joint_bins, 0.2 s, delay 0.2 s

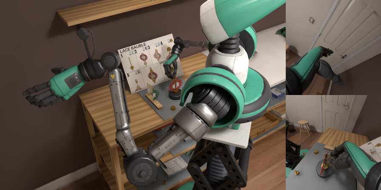R joints 17 56 -11 53 107 -93 -71, 354 -456 941, -33 38 -87, 64 76 9, 0, tips 15 40 123, 24 52 125, 5 52 125, -10 43 56, -22 42 51. L joints 43 45 5 127 12 -105 112, 479 411 1441, 95 -9 -31, -6 -99 10, 96, tips 15 12 123, 21 -106 124, 4 -106 125, -13 -107 122, -28 -104 102. Torso joints 414. Base. Camera -84 892 1875, 35 -72 -60, -92 -39 -6

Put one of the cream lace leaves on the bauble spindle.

127 127 128 129 128 129 128 1 128 128 128 128 128 128 128 128 128 128 128 128 128 128 128 128 128 128 128 128 128 128 255 128 128 128 128 128 128 128 128 128 128 128 128 128 128 128 128 128 128 128
